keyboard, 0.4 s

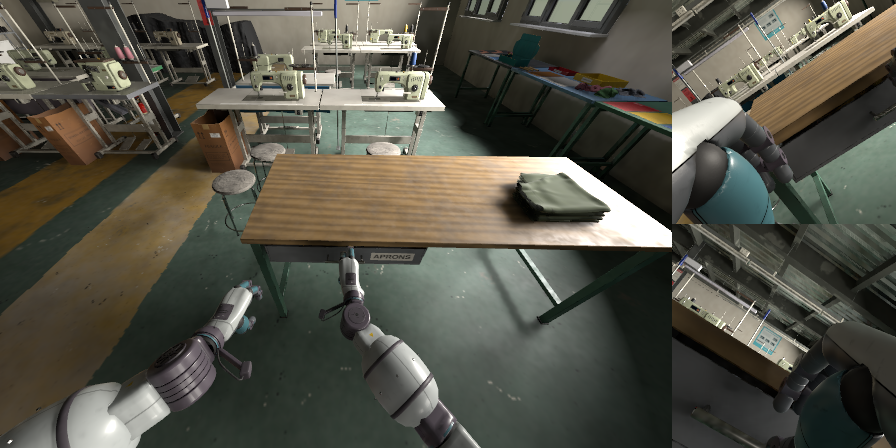R 39 720 504, 2 65 76, 2 -76 65, 30, tips 22 37 152, 30 82 154, 6 93 156. L -239 628 285, 2 92 38, -5 38 -92, 43, tips 22 -26 153, 30 -90 154, 6 -90 154. Base. Head 0 45. Camera 1472, 0 71 71, 100 0 0

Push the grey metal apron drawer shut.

R> d17 r32 s39 k4 q1 x1 thumb -1 -9 2 index 0 4 1
